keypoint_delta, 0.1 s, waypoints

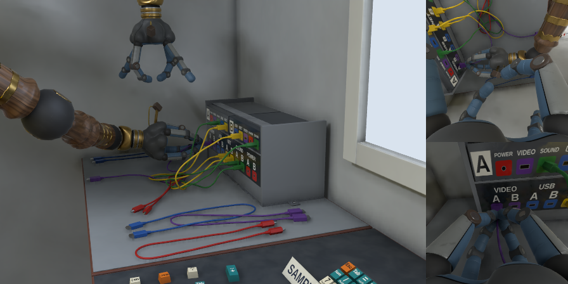R -61 341 1418, 94 16 29, 7 75 -66, 1, tips 0 -9 179, 13 1 178, 1 12 180, -12 1 178. L -175 129 1328, 0 100 0, -63 0 -78, 27, tips 0 23 162, 144 0 159, 0 -23 163, -144 0 160. Base. Camera 1209, -1 23 97, 100 3 0

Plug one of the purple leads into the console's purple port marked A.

R516500502501502496500495502t500521486i473499481m499467477r528500480 L502501501502499503496499496t500500500i502500498m500500499r497500497 B501500500
